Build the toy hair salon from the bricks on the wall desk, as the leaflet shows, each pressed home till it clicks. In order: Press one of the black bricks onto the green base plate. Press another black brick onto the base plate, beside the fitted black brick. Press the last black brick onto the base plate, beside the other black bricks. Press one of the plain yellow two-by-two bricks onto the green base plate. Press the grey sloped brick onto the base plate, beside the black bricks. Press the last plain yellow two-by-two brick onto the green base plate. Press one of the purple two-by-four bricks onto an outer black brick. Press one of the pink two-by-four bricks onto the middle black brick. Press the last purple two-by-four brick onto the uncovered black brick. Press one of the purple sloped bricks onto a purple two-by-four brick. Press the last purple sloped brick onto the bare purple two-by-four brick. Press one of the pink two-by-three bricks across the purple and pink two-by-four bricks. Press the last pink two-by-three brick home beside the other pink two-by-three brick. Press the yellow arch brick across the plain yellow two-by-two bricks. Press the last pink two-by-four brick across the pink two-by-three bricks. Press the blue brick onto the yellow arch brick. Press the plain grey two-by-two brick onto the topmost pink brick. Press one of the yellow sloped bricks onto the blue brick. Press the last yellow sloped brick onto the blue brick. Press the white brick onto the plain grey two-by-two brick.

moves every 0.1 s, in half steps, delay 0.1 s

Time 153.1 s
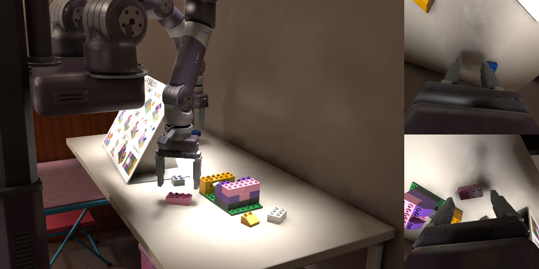C516 R484612515500600500401500516084e497487527 L494610654503600502433500574046e462498619

L488504578
L490502561503496499500
L494502537
L496500520
L498500508
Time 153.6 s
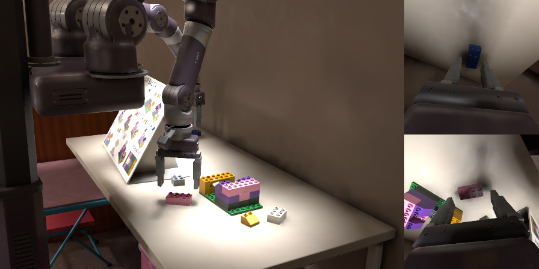C516 R484612515500600500401500516084e497487527 L491612671503600503431500572046e456509627

L498504499
hold
hold
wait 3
L500498496
R500500496 L501496494
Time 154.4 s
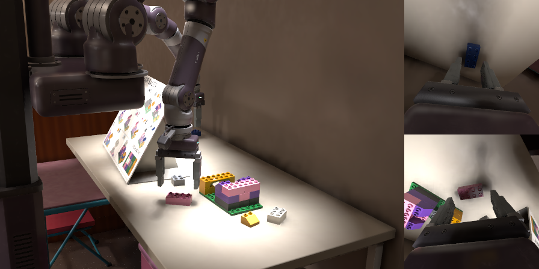C516 R484612515500600500401500516084e497487527 L491612672503600504431500572046e456510627

hold
hold
R499498497
hold
R499504497
R501516498
